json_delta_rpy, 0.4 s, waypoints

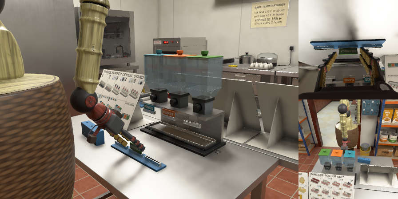R 447 -95 57, 64 -16 -75, 24 97 0, 83. Base. Camera -208 -598 435, 81 53 -24, 54 -84 -2

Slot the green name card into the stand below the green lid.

{"arm": {"position": {"x": -0.8, "y": 0.1, "z": -5.7}, "rotation": {"roll": 0.0, "pitch": 0.0, "yaw": -0.1}, "grip": 0.60}, "base": {"forward": 0.2, "left": -0.8, "turn_left": 0.0}}
